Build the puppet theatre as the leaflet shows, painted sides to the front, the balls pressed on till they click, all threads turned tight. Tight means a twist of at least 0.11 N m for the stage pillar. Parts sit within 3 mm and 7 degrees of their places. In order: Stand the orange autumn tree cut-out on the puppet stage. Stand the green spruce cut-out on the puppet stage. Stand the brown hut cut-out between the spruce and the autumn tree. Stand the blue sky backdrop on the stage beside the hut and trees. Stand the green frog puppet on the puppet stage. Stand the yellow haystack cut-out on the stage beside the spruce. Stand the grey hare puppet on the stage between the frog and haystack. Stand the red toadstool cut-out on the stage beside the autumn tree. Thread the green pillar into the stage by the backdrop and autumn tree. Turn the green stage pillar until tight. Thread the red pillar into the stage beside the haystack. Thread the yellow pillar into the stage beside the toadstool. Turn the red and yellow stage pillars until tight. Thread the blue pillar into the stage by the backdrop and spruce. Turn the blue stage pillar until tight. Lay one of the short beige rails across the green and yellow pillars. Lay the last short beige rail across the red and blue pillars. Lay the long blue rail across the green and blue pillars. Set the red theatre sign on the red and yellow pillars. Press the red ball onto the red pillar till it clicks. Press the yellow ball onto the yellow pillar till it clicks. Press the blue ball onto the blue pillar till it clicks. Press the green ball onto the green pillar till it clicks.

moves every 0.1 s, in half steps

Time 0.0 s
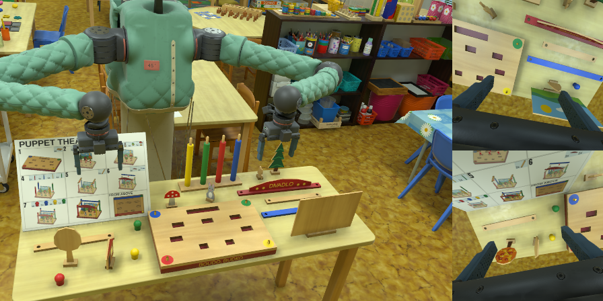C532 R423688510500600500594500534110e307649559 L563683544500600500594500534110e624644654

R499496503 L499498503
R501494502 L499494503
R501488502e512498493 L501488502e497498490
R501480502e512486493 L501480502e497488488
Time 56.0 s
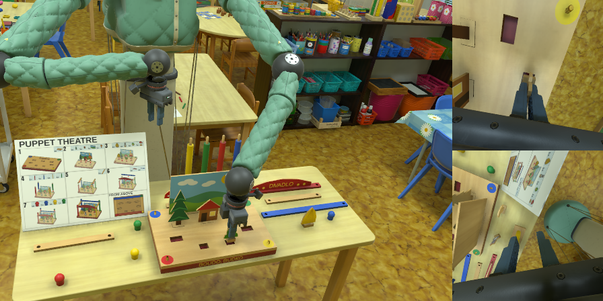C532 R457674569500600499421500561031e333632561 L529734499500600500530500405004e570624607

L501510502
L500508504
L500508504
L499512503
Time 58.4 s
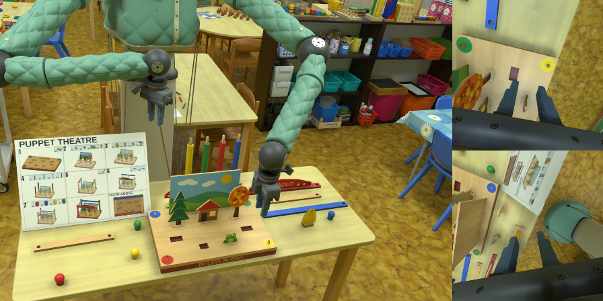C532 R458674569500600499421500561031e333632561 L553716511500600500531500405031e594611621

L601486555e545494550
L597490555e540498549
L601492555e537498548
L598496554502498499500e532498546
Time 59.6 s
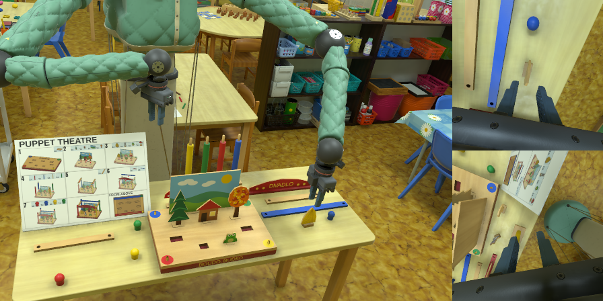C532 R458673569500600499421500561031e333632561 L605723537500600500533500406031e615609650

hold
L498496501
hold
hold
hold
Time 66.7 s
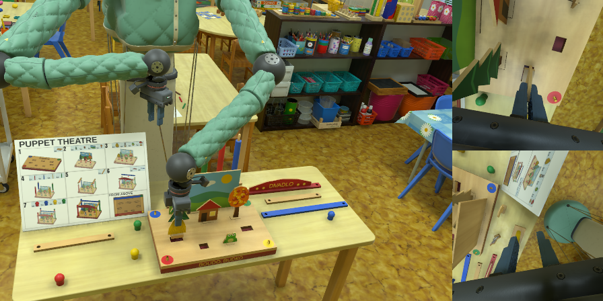C532 R457674569500600499421500561031e333632561 L485725498500600500530500405004e552622596

L502504503
L502510503
L500510504
L502510503
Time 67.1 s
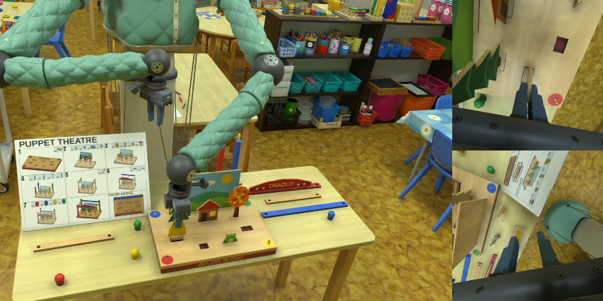C532 R457674569500600499421500561031e333632561 L486727498500600500530500405004e551624597

L502510503
L500510504
L499512503
L502516503
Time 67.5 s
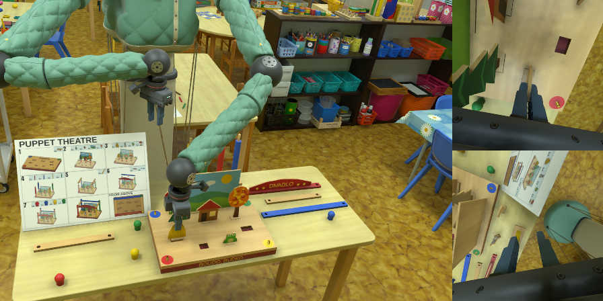C532 R457674569500600499421500561031e333632561 L486730498500600500530500405004e550625597

L501510502
L501500502
L501498502499500498500
hold
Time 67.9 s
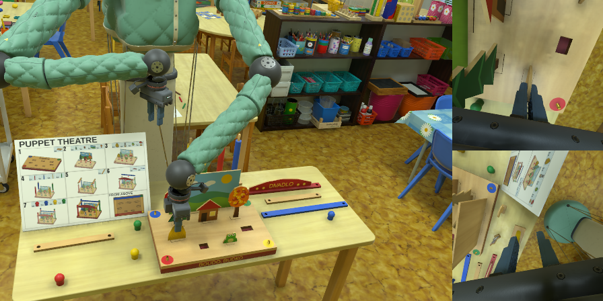C532 R457674569500600499421500561031e333632561 L486731498501600500530500405004e549626597

L502498503500500500522
hold
hold
hold
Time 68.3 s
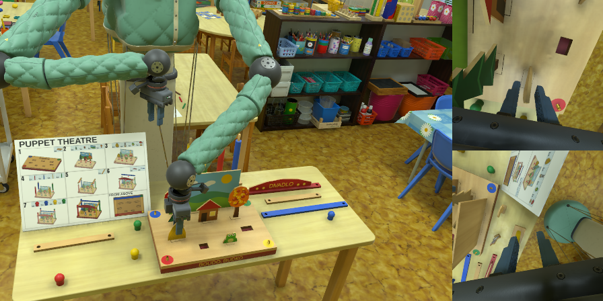C532 R457674569500600500421500561031e333633561 L486732498500600500530500405026e549626597

L499492503
L499476503e487490489
L501456502
L501426502
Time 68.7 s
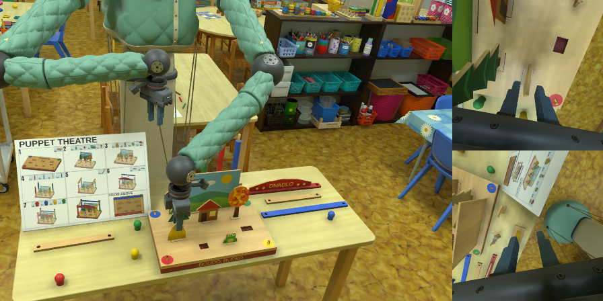C532 R457674569500600499421500561031e333633561 L486726498501600500530500405026e551623596

L501404506
L507388512500502500500e530448492
L509388523500506500506
L515394538500512500500
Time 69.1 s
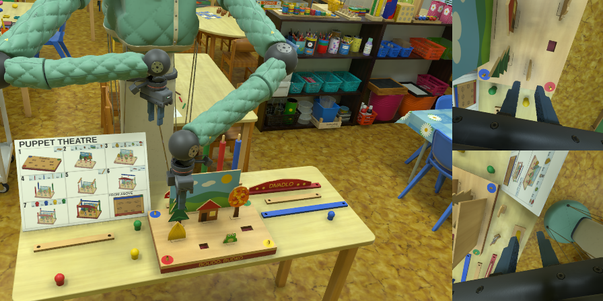C532 R457674569500600500421500561031e333633561 L487704501501600499527499404029e561612596

L520404555502518499500
L531422574502526499500
L538442589501530502500e574468540
L542464600501534502500e573476546
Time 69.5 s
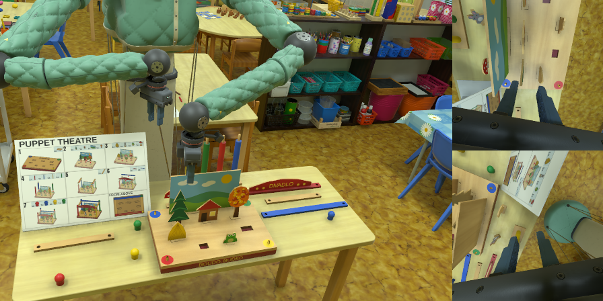C532 R457674569500600500421500561031e333633561 L493690516501600499509499400032e577603603

L543478607503536501500e571482551
L543494607503536501500
L544506608502536499500
L543520607500536500500
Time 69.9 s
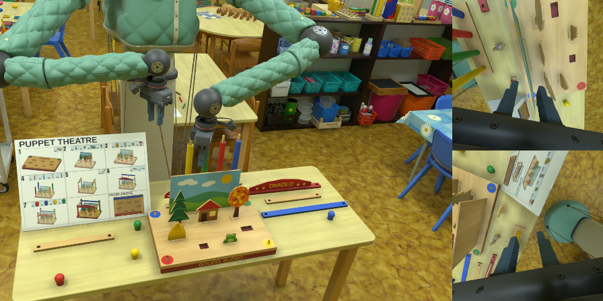C532 R457674569500600500421500561031e333633561 L502689537501600499483499401032e593600615

L541532603500534500500
L538548594503530501500e542512552
L536564586503528501500
L528582569500524500500
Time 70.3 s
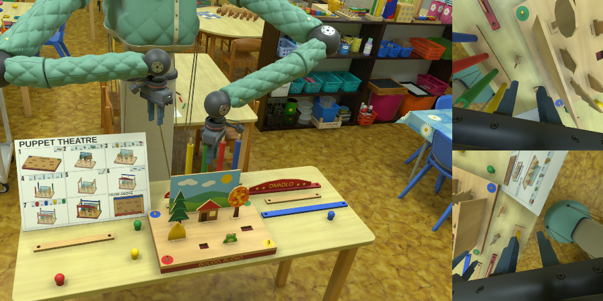C532 R457673569500600499421500561031e333632561 L510700555500600500463500407032e603601627

L522594554500518500500
L513592534500512500500
L509582520500506500500e487538501
L502562511e483532494
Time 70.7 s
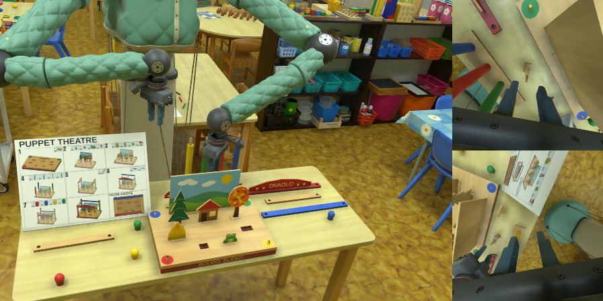C532 R458674569500600499421500561031e333632561 L513717561500600500456500410032e604610632

L500544504e484526493
L499522503500500500500
L501508502
hold
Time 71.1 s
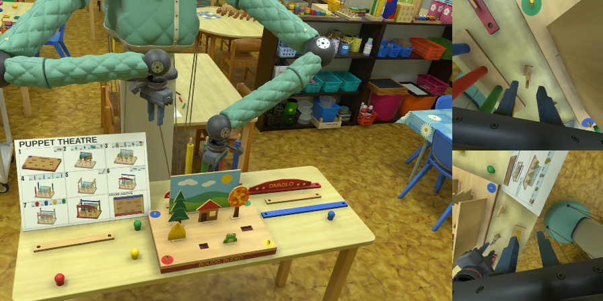C532 R458674569500600499421500561031e333632561 L513724562500600500456500410032e602613632

L499498503
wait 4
L498498501
hold
hold
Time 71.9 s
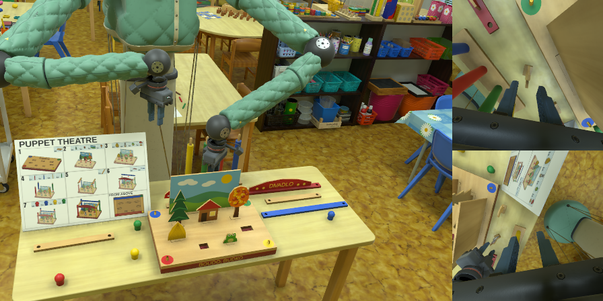C532 R458674569500600499421500561031e333632561 L513724562500600500456500410032e602613632

hold
L499518503
L498538501
L499552503
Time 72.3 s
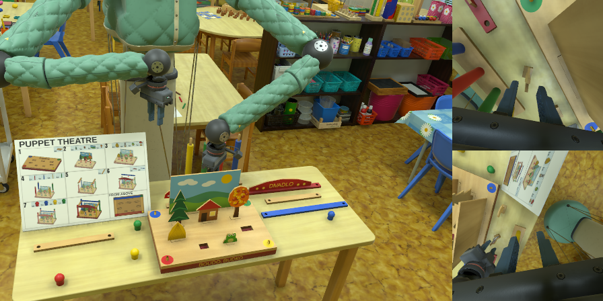C532 R457674569500600499421500561031e333632561 L512729561500600500456500410032e601616632

L499552503
L499540503
L501524502
L501508502
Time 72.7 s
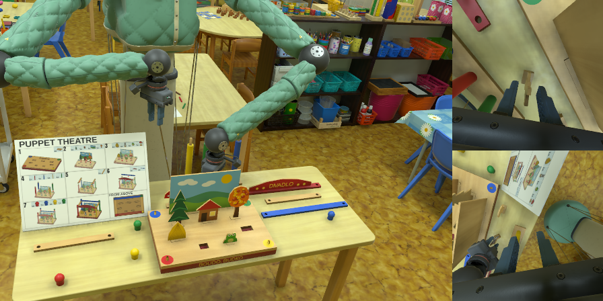C532 R458674569500600499421500561031e333632561 L513737561500600500456500410032e599621632

hold
hold
L498496501500500500468
hold
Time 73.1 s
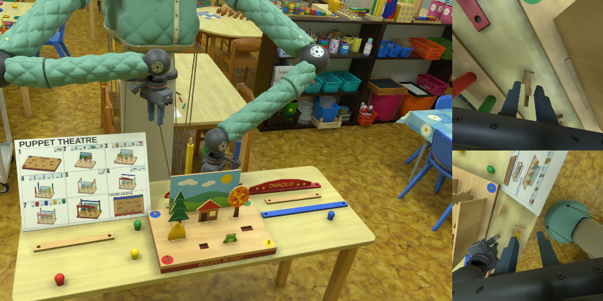C532 R457674569500600499421500561031e333632561 L512737562500600500456500410013e598621632

hold
L501498502
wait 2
L501478502
L501454502
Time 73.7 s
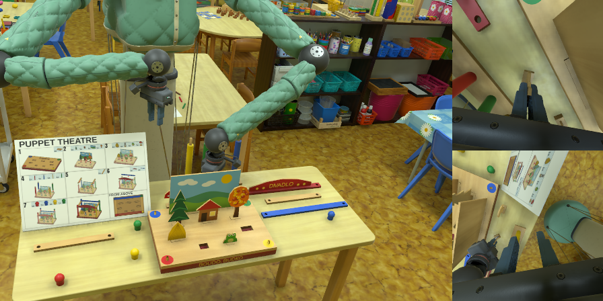C532 R457674569500600499421500561031e333632561 L512737561500600500456500410004e599620632

L501422502e515458494
L500402504
L500386500
L498384497501498502500
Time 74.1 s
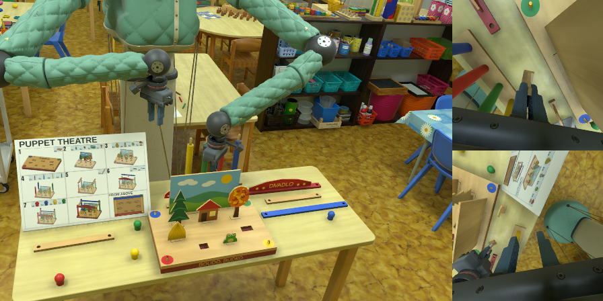C532 R458674569500600499421500561031e333632561 L513720561500600499456500410004e604610632

L498382489500494500500
L498382480500492500500e507442484
L497388467502490499500
L497398451502484499500
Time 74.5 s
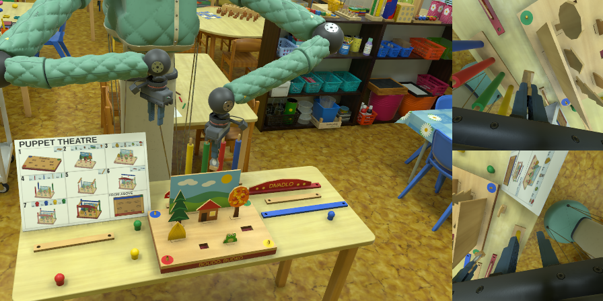C532 R458674569500600499421500561031e333632561 L512697558500600499460499408004e607598631

L494418430500478500500
L493440412500472500500
L494472397500468500500e453498442
L495500392500466500500e443510438
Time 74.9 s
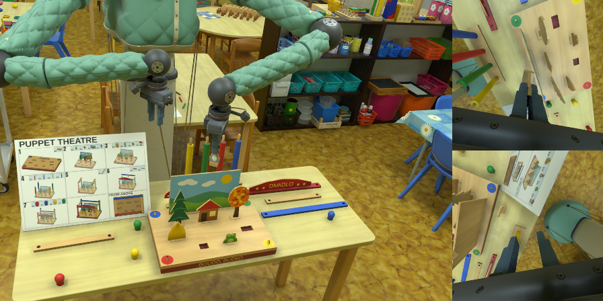C532 R458674569500600499421500561031e333632561 L511682542500600500476500403004e601594622

L494524390498464501500e432528435
L494540397497466499500e427540438
L496550401497468499500e424542440
L498558404497468499500
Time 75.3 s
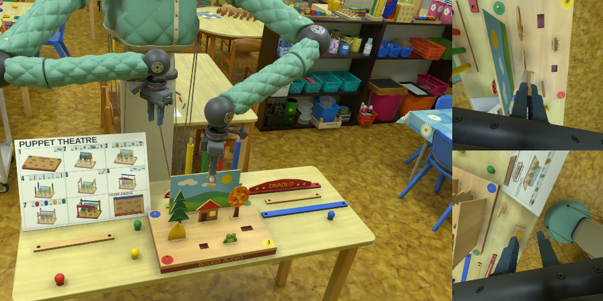C532 R457674569500600499421500561031e333632561 L509689517500600501503501400004e588599611

L497566407497470499500
L497574414497472499500
L496586426497476499500
L500592440497480499500e405560460
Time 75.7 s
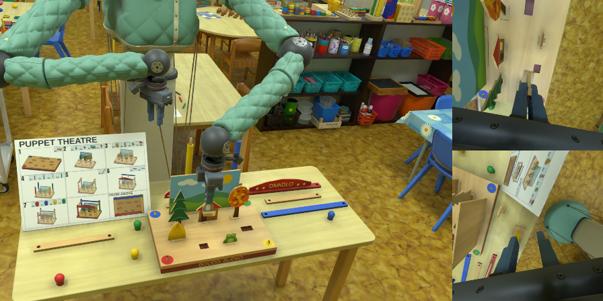C532 R457674569500600499421500561031e333632561 L508704499500600500523501403004e572609602

L500594461499486498500e412556468
L502584476497490499500
L502564492497496499500
L502546499
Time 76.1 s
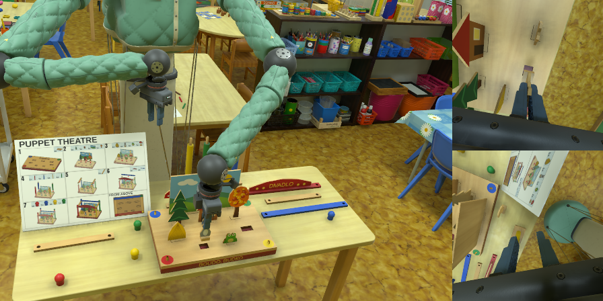C532 R457674569500600500421500561031e333633561 L508720492500600500530500405004e560618599

L502524503
hold
hold
L499498503
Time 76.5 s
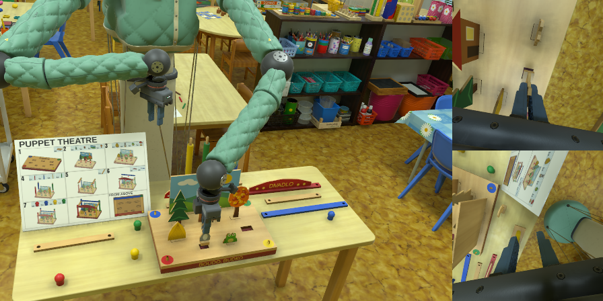C532 R457674569500600499421500561031e333633561 L508725492500600500530500405004e559620599

hold
hold
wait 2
L502494503
L503494505
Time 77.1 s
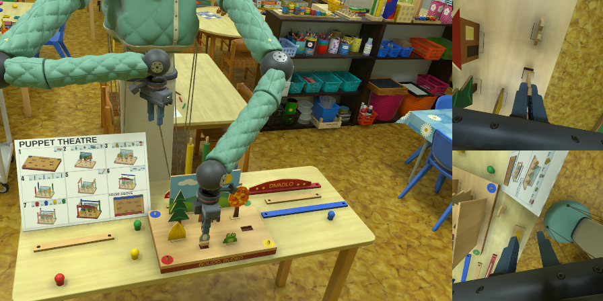C532 R457674569500600500421500561031e333633561 L508725492500600500530500405004e559620599

hold
hold
hold
L501504502
L501510502
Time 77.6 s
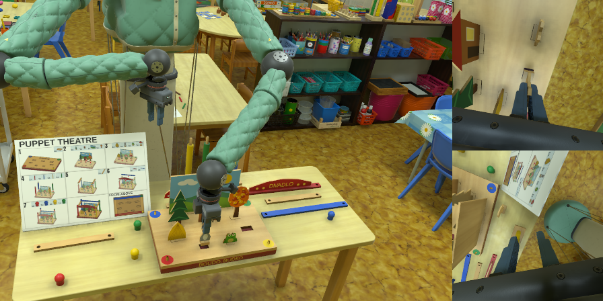C532 R457674569500600499421500561031e333633561 L508725492500600500530500405004e559621599

L499512503
L499510503
L502508503
L502508503
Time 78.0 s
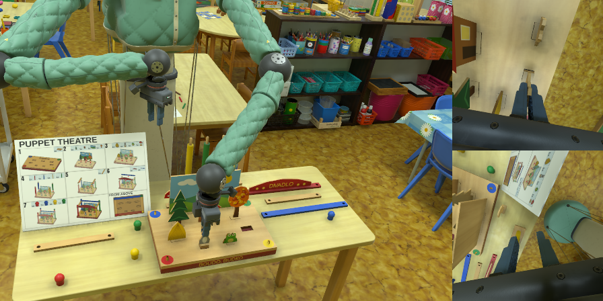C532 R457674569500600500421500561031e333633561 L508728492500600500530500405004e557622599

L502512503
L499514503
L501508502
L502502503
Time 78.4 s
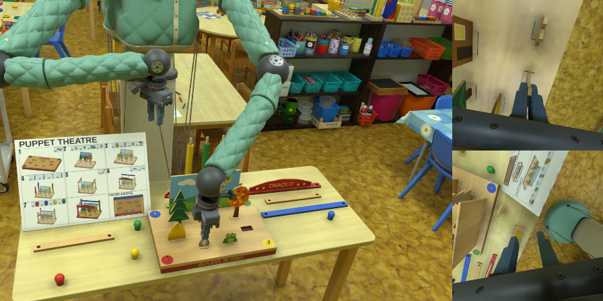C532 R457674569500600499421500561031e333633561 L508731492500600500530500405004e556624599

hold
hold
L502498503500500500521
hold
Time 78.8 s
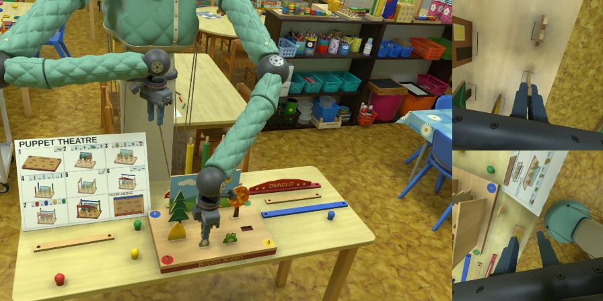C532 R457674569500600499421500561031e333633561 L508731492500600500530500405010e556624599

hold
hold
L499484503
L500466504500498500500e490488490
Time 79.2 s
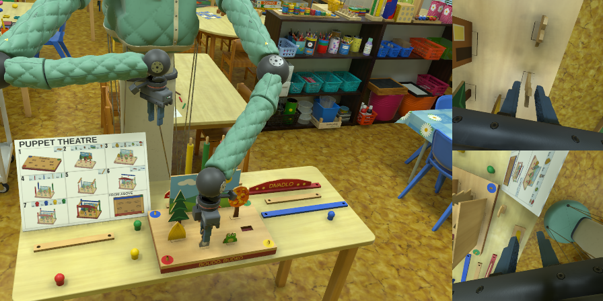C532 R457674569500600500421500561031e333633561 L508731492500600500530500405025e556624599

L501440509500496500500e507472492
L501414518500490500500e526462497
L500400532500482500500e542460505
L499400549500472500500e553462516
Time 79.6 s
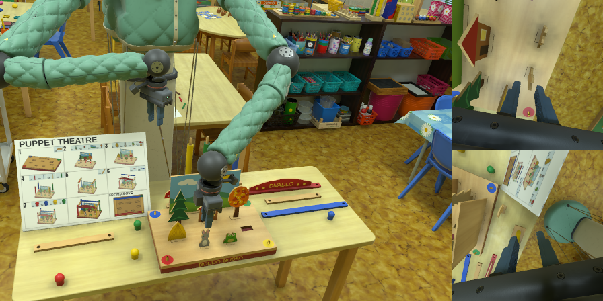C532 R457674569500600500421500561031e333632561 L508719494501600500535499406025e565615600

L497408567501460502525e558466524
L498426580501450502500
L498440592501442502500
L494452598500440500500
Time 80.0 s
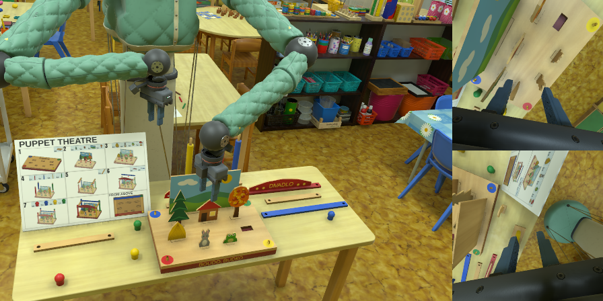C532 R457674569500600500421500561031e333632561 L508700510500600499565499424050e581608608

R503500501500494500500 L494458598503440501500e548496539
R505504497500482500500 L495460600503438501500e546496540
R511512491500464500500 L497460599501438502500e547498545
R517518486500446500500 L495460600500438500500
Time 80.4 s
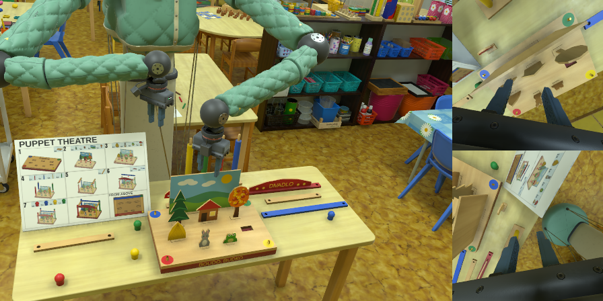C532 R458674568500600500416500554031e334632561 L507693528500600499589499454050e593606618

R519522482500434500500 L495460600501438502500
R519526482500428500500 L495462600503440501500
R521526481500424500500 L495464600503438501500
R520526479500424500500 L495466600500438500500e532504544
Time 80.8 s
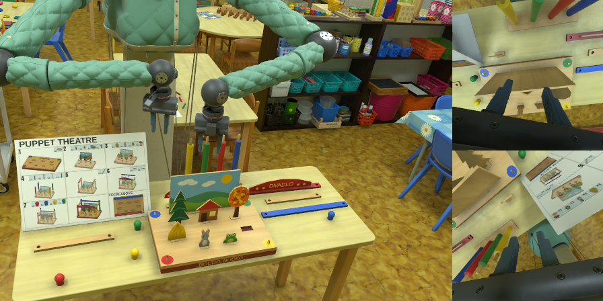C532 R462681564500600500400500502031e337629558 L506684550500600500600500501050e602607629

R520524479500426500500 L495470600500438500500
R520526479500424500500e526482481 L495472602501438502500
R520528479499424498500e528482481 L494482601501438502500
R520526479499424498500e527484482 L496494597502440499500
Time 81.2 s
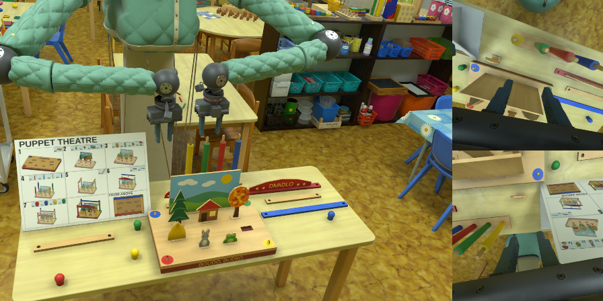C532 R466686559500600500410500457031e341625554 L505680568500600499592500539050e609609640

R520528479500424500500e529488483 L496510585502446499500
R520530479500424500500e530490485 L495528568501458502500
R517534478500426500500e530488485 L496538541501474502500
R519538477499424498500 L497538523500488500500
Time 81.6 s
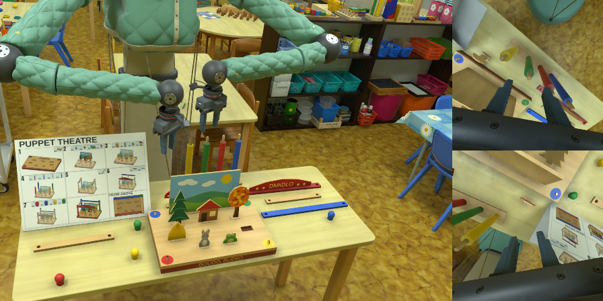C532 R471694554500600500451500413031e346622551 L505684584500600500572500569050e612615648

R518542480499424498500 L500524507
R517548478500424500500 L499510503
R517556481500430500500
R518572483499436498500
